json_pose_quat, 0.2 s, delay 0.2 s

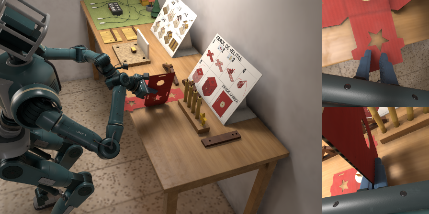R 576 -138 126, 82 11 -57, -6 -96 -27, 1. L 455 -21 48, 36 -32 -88, -49 -86 11, 18. Base. Camera 96 -1240 1025, 33 70 -64, 91 -40 3
{"right": {"position": [0.576, -0.138, 0.126], "rotation": [0.108, -0.881, 0.092, -0.452], "gripper": 0.001}, "left": {"position": [0.455, -0.021, 0.048], "rotation": [0.114, 0.940, -0.237, 0.218], "gripper": 0.018}, "base": [0.000, 0.000, 0.000]}

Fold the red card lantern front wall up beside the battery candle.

{"right": {"position": [0.572, -0.142, 0.131], "rotation": [0.126, -0.899, 0.043, -0.418], "gripper": 0.000}, "left": {"position": [0.414, -0.011, 0.052], "rotation": [0.166, 0.879, -0.320, 0.311], "gripper": 0.000}}
